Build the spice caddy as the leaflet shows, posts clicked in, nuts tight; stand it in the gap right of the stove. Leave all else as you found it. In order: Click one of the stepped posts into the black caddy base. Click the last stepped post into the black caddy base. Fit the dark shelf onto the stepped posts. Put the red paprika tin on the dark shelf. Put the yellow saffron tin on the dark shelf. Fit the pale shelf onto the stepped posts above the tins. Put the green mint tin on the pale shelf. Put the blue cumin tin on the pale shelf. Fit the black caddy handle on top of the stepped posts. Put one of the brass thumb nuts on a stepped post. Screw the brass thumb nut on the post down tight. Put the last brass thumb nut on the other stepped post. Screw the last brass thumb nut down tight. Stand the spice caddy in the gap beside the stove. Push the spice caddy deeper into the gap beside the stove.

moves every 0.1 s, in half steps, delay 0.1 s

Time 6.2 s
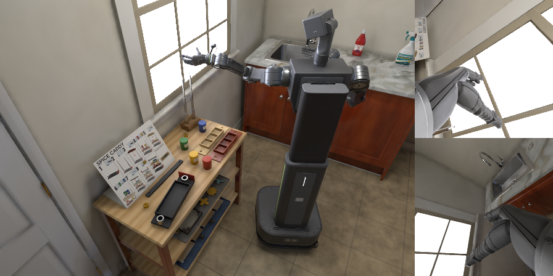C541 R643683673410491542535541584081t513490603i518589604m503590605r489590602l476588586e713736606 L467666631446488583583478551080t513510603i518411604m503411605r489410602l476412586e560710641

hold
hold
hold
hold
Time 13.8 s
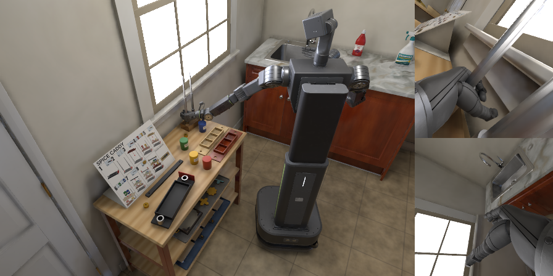C541 R643683673410491542535541584081t513490603i518589604m503590605r489590602l476588586e713736606 L441778641424513564564503576007t512495605i516475578m504475564r493478562l486479570e545729620

Li500499494m500496495r499497495l499497498
Li500499494m500496495r499497495l499497498
hold
Li500498494m500496495r499496495
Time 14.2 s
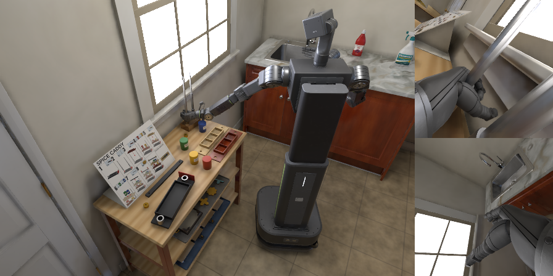C541 R643683673410491542535541584081t513490603i518589604m503590605r489590602l476588586e714736606 L441778642424513564564503576010t512495605i516474570m504470559r493475557l484476567e545729620

Li500498494m500496494r499497494
Li501498494r500497494
Li501497495m501497494r500497493
Li501497495m501497493r500497493
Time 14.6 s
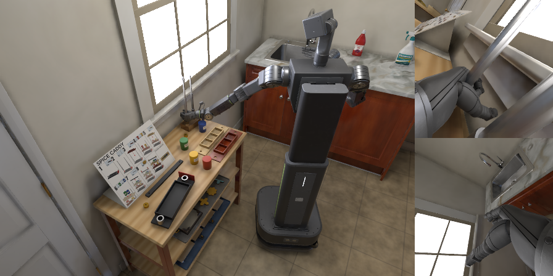C541 R643683673410491542535541584081t513490603i518589604m503590605r489590602l476588586e713736606 L441778642424513563564502577012t512495605i516472562m504469557r492474555l484475567e545729620

Li500497495m501497492r500497493
hold
hold
hold
Li501496496m499495496r499495496
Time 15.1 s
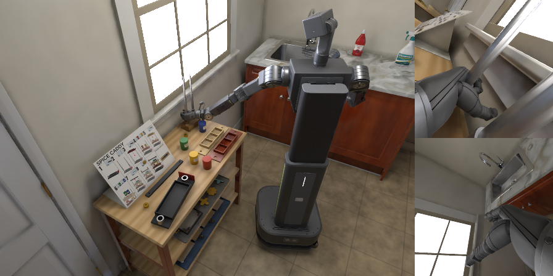C541 R643683673410491542535541584081t513490603i518589604m503590605r489590602l476588586e714736606 L441778642424513563564502577013t512495605i517469557m505469556r493474554l484475567e545729620

Lm498495497r499495497
Li501496497m498495497r498495497
Li501496496m499496496r499496496
Lm500497494r499497494
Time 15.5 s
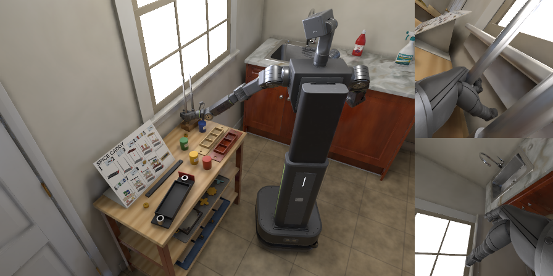C541 R643683673410491542535541584081t513490603i518589604m503590605r489590602l476588586e714736606 L441778642424513563564502577015t512495605i517466556m503467558r492472555l483475567e545729620

Li500497494m501497492
L502494497
L502474497
L502448497
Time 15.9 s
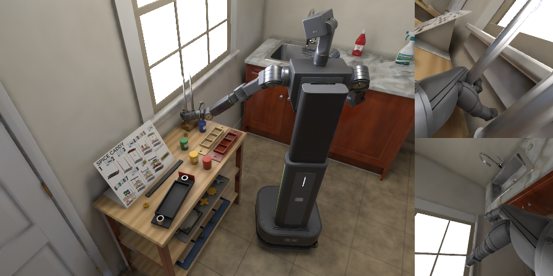C541 R643683673410491542535541584081t513490603i518589604m503590605r489590602l476588586e713736606 L441778642424513563564502577015t512495605i517466556m504468556r492473554l483475567e545729620

L502422497
L504406488498498499500
L506410455500490500500
L509422420500482500500
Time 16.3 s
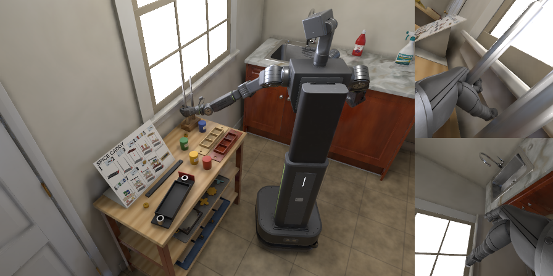C541 R643683673410491542535541584081t513490603i518589604m503590605r489590602l476588586e714736606 L441765640423514563563502577015t512495605i517466556m504468556r491473554l483475567e555727628

L508440387499476502500
L508450370499474502500e538538478
L507458361500472503500e528542468
L506462359500470503500e518542461
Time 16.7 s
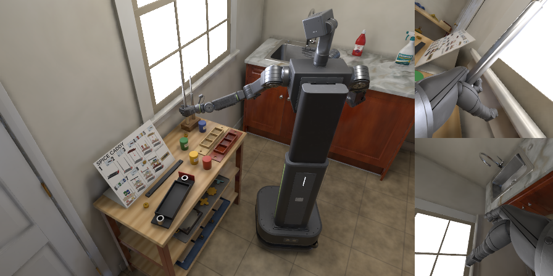C541 R643683673410491542535541584081t513490603i518589604m503590605r489590602l476588586e713736606 L441757623416514553554503584015t512495605i517466556m504468556r491473554l483475567e560731627

L503466356502468501500
L501472355500466500500
L497476354500466500500
L494480355500464500500
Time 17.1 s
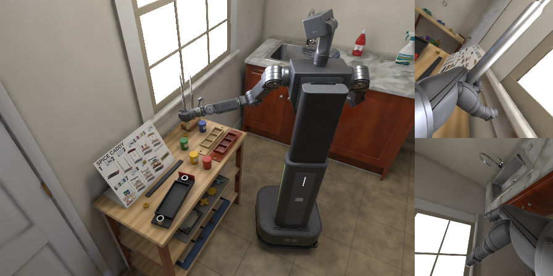C541 R643683673410491542535541584081t513490603i518589604m503590605r489590602l476588586e713736606 L442752600408513538538503592015t512495605i517466556m504468556r491473554l483475567e563739619

L491484355500464500500
L488490356500464500500
L484498355500466500500e411450510
L483504357500468500500e407456492
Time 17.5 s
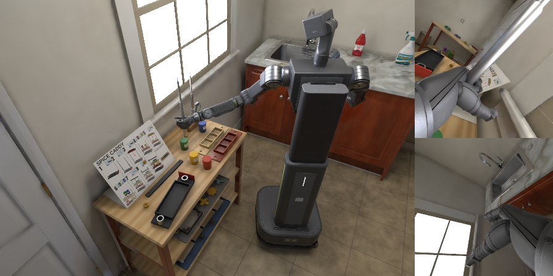C541 R643683673410491542535541584081t513490603i518589604m503590605r489590602l476588586e713736606 L439750576403512519520503598015t512495605i517466556m504468556r491473554l483475567e555736619

L480510357501474498500e415476463
L480516357501480498500e431500438
L481520363501490498500e471550393
L486520369500500500500e513588349
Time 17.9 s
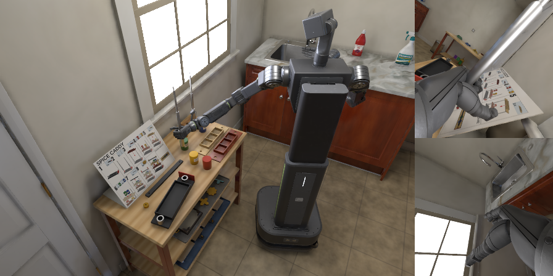C541 R643683673410491542535541584081t513490603i518589604m503590605r489590602l476588586e714736606 L436752552401512506506503600015t512495605i517466556m504468556r491473554l483475567e542732614

L493518386498508499500
L503516401500514497500
L511516414500518497500
L518516417500522497500
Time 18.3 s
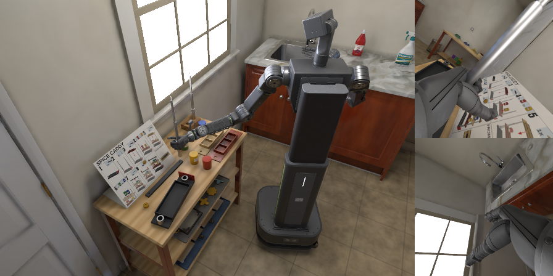C541 R643683673410491542535541584081t513490603i518589604m503590605r489590602l476588586e714736606 L434755534401511510511503599015t512495605i517466556m504468556r491473554l483475567e545746588

L525516407501528498500
L534516396501532498500
L538518397501530498500
L537520408500526497500
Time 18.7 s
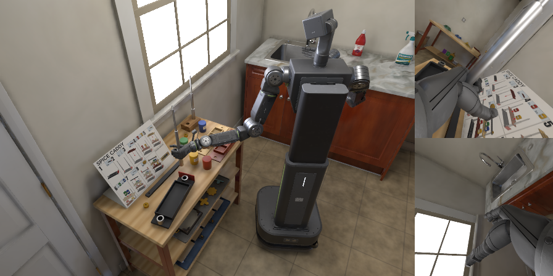C541 R643683673410491542535541584081t513490603i518589604m503590605r489590602l476588586e714736606 L438758520404511526526503597015t512495605i517466556m504468556r491473554l483475567e555750558

L529526432500520497500
L522528456
L514522478
L507512490
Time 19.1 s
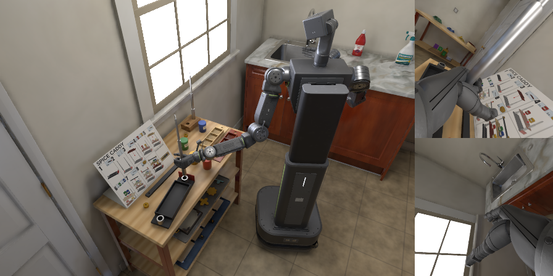C541 R643683672410491542535541584081t513490603i518589604m503590605r489590602l476588586e713736606 L443762510407512536536503593015t512495605i517466556m504468556r491473554l483475567e559746542

hold
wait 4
L502498501
hold
L502498501
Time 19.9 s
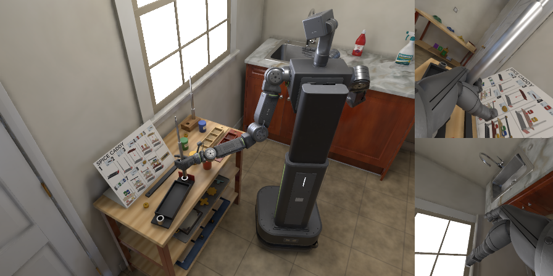C541 R643683672410491542535541584081t513490603i518589604m503590605r489590602l476588586e713736606 L443763509407512536536503593015t512495605i517466556m504468556r491473554l483475567e559746542

hold
L500498500500502500500
hold
L501498498
L503500500
L500512503
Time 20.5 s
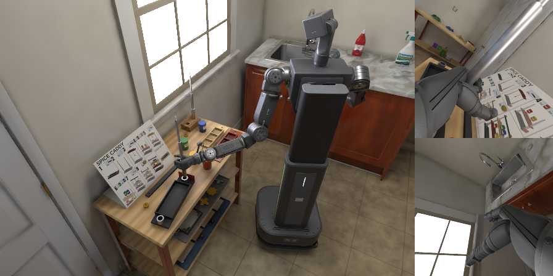C541 R643683672410491542535541584081t513490603i518589604m503590605r489590602l476588586e713736606 L443763509408512537537503593015t512495605i517466556m504468556r491473554l483475567e559745542

L499522504502500501500
L498528503e475506534
L499526502
L499524502
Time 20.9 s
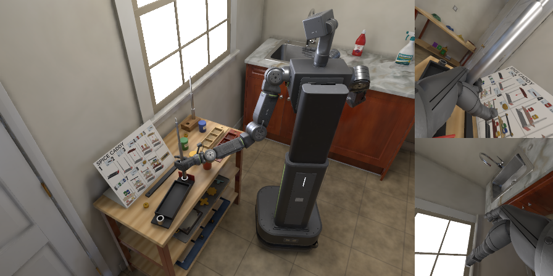C541 R643683672410491542535541584081t513490603i518589604m503590605r489590602l476588586e713736606 L442766510408511537537502593015t512495605i517466556m504468556r491473554l483475567e557746545

L502522501
hold
L504508498
hold
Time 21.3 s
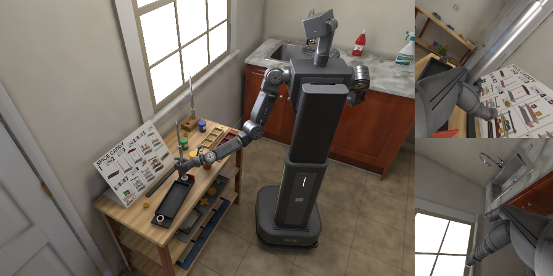C541 R643683673410491542535541584081t513490603i518589604m503590605r489590602l476588586e713736606 L442770510408511537537502593015t512495605i517466556m504468556r491473554l483475567e554746549

hold
L501498498
hold
L501508498
L502524497
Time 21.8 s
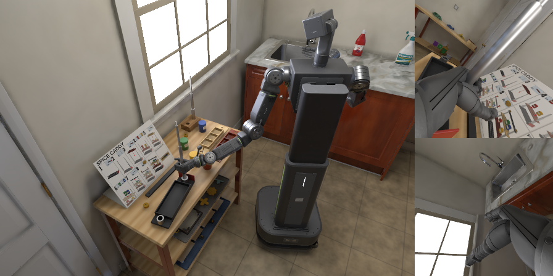C541 R643683673410491542535541584081t513490603i518589604m503590605r489590602l476588586e713736606 L442771510408511537537502593015t512495605i517466556m504468556r491473554l483475567e553746549

L502536497
L501540498
L501536498
L503536500
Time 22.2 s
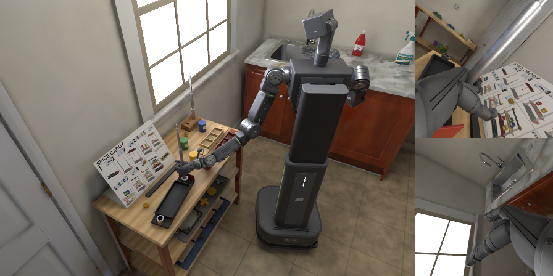C541 R643683673410491542535541584081t513490603i518589604m503590605r489590602l476588586e713736606 L442775510408511537537502593015t512495605i517466556m504468556r491473554l483475567e550745551

L503538500i501498496m501496496
Li501497495
L498528499i500497494m500496495
L500516500i499498493m499497494
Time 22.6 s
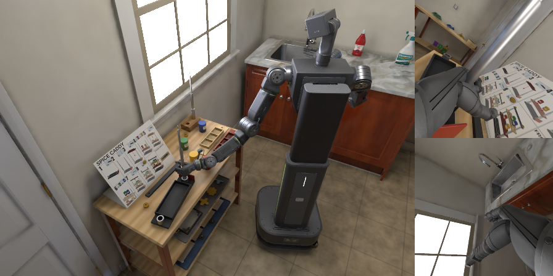C541 R646684673410490542535541584081t513490603i518589604m503590605r489590602l476588586e713736606 L443776510408512537537503593015t512495605i518466556m505468557r492473554l484475567e546744551

L498504499i498498492m498497493
L499492502502500504500m497497492
L500484500
L499478502
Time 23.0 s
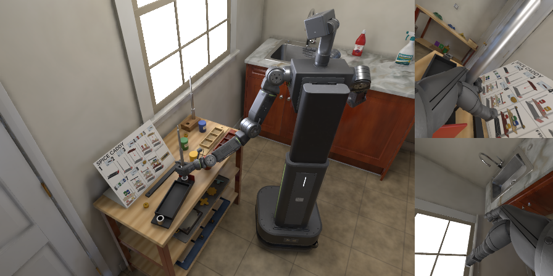C541 R644683673410491542535541584081t513490603i518589604m503590605r489590602l476588586e713736607 L442776510408514536537502593015t512495605i516466555m504468556r492473554l483475567e549745551

L503478500
hold
hold
hold
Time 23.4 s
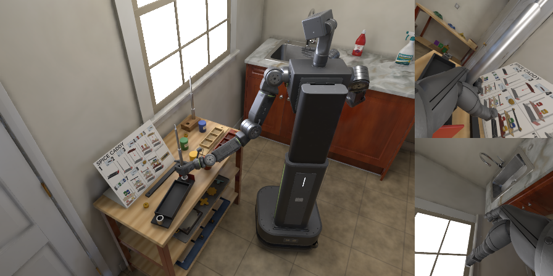C541 R643683672410491542535540584081t513490603i518589604m503590605r489590602l476588586e713736607 L442774510408511536537501593014t512495605i516467555m502468556r491473553l483475567e551746551

hold
hold
L502500501
L502504501
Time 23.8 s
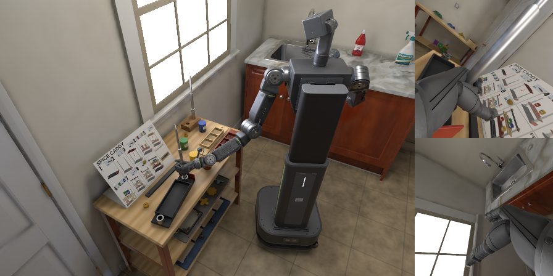C541 R643683672410491542535541584081t513490603i518589604m503590605r489590602l476588586e714736606 L442774510408510537537501593015t512495605i516467555m502468556r491473553l483475567e552746551

L503510500
L503512500
hold
hold
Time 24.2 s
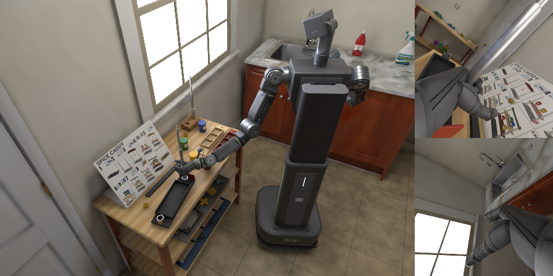C541 R643683673410491542535541584081t513490603i518589604m503590605r489590602l476588586e714736606 L442775510407510536537502593014t512495605i516467555m502468555r491473553l483475567e550746552

hold
hold
Li500504504m500503506r500502506l501496508
Li500503505m501499511r500498513l499490512
Li501501508m501497513r500497514l499489512
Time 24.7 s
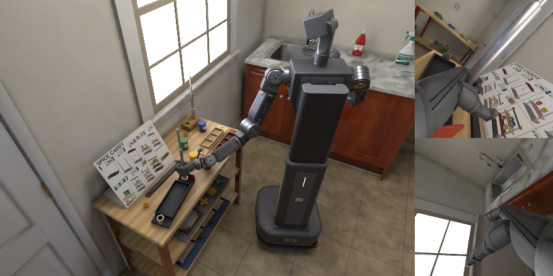C541 R644683673410491542535541584081t513490603i518589604m503590605r489590602l476588586e713736606 L442775510407511536537502593014t512495605i516468556m503469557r491473555l483474569e550746552

Li502496513m501495514r499495514l499487510
L499502502500500500500i502495513m501493514r499492514l498485509
Li501493513m501491513r500491513l501486506
Li501491512m501489513r500489512l502488504
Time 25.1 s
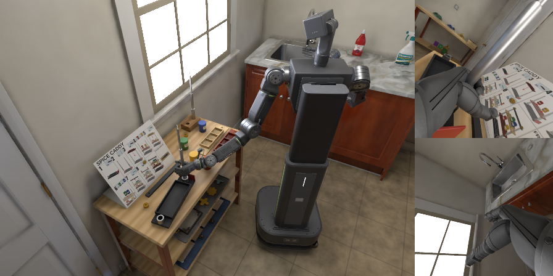C541 R644683672410491542535541584081t513490603i518589604m503590605r489590602l476588586e713736606 L443775510408511536537502593016t512495605i517467570m504465575r490469573l481459584e550746551

Li501489512m501487512r501487511l502492503
Li501488511m501486511r500485510l501493503
Li500490508m500484509r500484509l501494502
Li500493507m500485508r500484507l500494502
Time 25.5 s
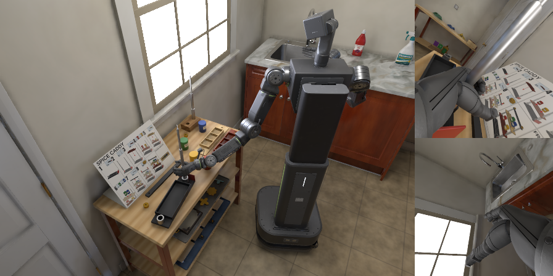C541 R644683672410491542535541584081t513490603i518589604m503590605r489590602l476588586e713736606 L443775510408511536537502593032t512495605i519453587m505447592r491450590l482444590e550746551

Li499495506m499488506r499487505l499493502
Li499495505m499491505r499489504l498493501
Li499495505m499492504r499492504l498492500
L506500499i500483511m499493505r499494504l496488499
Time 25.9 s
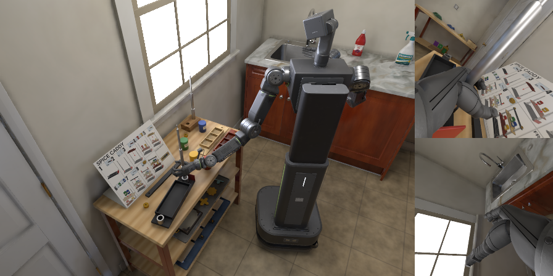C541 R644683672410491542535541584081t513490603i518589604m503590605r489590602l476588586e713736606 L443775510408511536537502593042t512495605i518446594m504433600r490435597l481436592e550746551

L520498492i500484510
L538496485r500496502
L552494479i500495502
L566490474
